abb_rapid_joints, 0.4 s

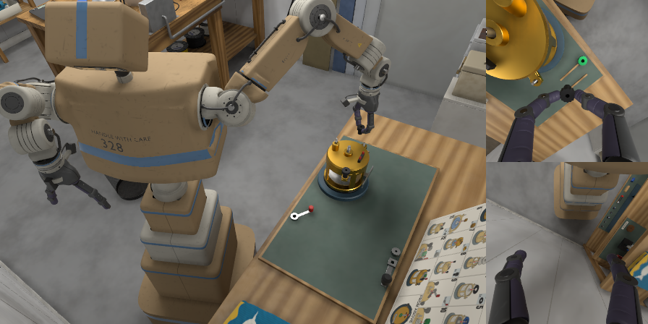R joints 134 13 -95 121 -70 38 114, 264 -101 286, 0 0 -100, 0 100 0, 126, tips 0 -74 146, 0 74 147. L joints 43 147 -123 91 -25 38 69, -206 647 167, 0 1 -100, -91 -41 0, 18, tips 0 19 145, 0 -16 145. Torso joints 486. Base. Camera 727 460 999, -66 -16 -74, -15 98 -8
T_ROB_R: MoveAbsJ [134.3,12.6,-95.3,121.2,-69.6,37.6,113.6], vmax, fine, tool0;
T_ROB_R: g_MoveTo 126.1;
T_ROB_R: Set_thumb [0.0,-74.4,146.1];
T_ROB_R: Set_index [0.0,73.6,146.7];
T_ROB_L: MoveAbsJ [42.7,147.0,-123.0,90.9,-24.7,37.7,69.3], vmax, fine, tool0;
T_ROB_L: g_MoveTo 18.4;
T_ROB_L: Set_thumb [0.0,18.7,145.1];
T_ROB_L: Set_index [0.0,-16.3,145.5];
Set_torso [485.5];
Set_base [0.0,0.0,0.0];

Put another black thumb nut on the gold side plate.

T_ROB_L: MoveAbsJ [32.7,147.2,-118.6,95.5,-17.7,40.5,126.5], vmax, fine, tool0;
T_ROB_L: g_MoveTo 3.5;
T_ROB_L: Set_thumb [0.0,3.7,139.4];
T_ROB_L: Set_index [0.0,4.9,136.4];
